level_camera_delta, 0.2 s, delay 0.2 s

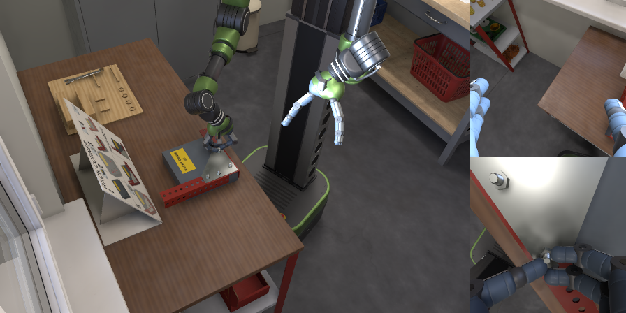R -5 1166 1082, -1 100 0, -100 -1 -9, 0, tips 0 -9 129, 12 11 131, -12 3 128. L 235 795 816, -27 77 -59, -85 11 52, 126, tips 0 75 145, 12 -74 147, -12 -74 147. Base. Camera 1229, 3 74 67, 100 -4 0

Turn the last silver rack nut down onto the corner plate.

R506501497499627498500t500507496i500491496m500500500 L500500499500500500500 B500500500
